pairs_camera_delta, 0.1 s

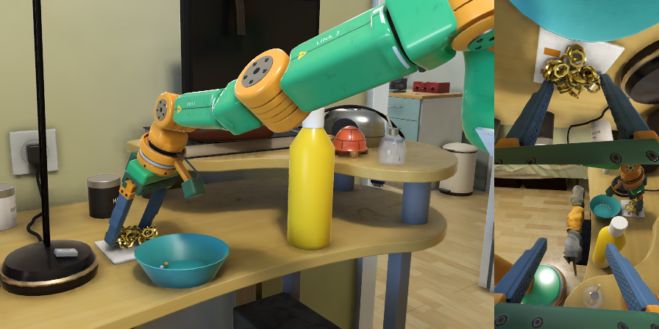R 236 -155 773, -60 72 -36, -59 -8 81, 80. L -193 107 810, -41 80 44, -54 18 -82, 64. Camera 313, 1 -98 -22

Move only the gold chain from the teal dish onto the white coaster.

R: position x=+0 y=+0 z=+0 | L: position x=-1 y=+1 z=+0 rotation rx=+0.0 ry=+0.0 rz=-0.1 grip=+16
